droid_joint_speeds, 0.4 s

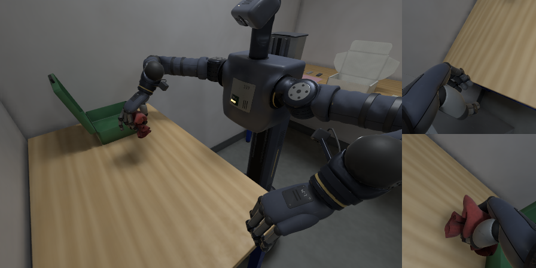R joints 93 50 -81 122 -117 84 -112, 512 -155 148, 1 0 -100, 100 7 1, 14, tips 15 32 125, 21 61 125, 4 61 125, -12 107 121, -28 105 102. L joints 45 100 -37 111 114 -60 -22, 429 421 162, 0 0 -100, -83 56 0, 36, tips 15 -21 124, 21 -72 125, 4 -72 125, -12 -73 122, -27 -75 109. Torso joints 580. Base. Camera 662 525 540, -45 -70 -56, -83 56 -2

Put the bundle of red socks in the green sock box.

[-0.10, 0.61, 0.08, -0.14, 0.17, -0.35, -0.68, 0.88, 0.000, 0.000, 0.000, 0.000, 0.000, 0.000, 0.000, 0.000, 0.000, 0.000, 0.000, 0.000, 0.000, 0.000, 0.000, 0.00, 0.00, 0.00, 0.00, 0.00, 0.00, 0.00, 0.62, 0.000, 0.000, 0.000, 0.000, 0.000, 0.000, 0.000, 0.000, 0.000, 0.000, 0.000, 0.000, 0.000, 0.000, 0.000, 0.000, 0.000, 0.000, 0.000]
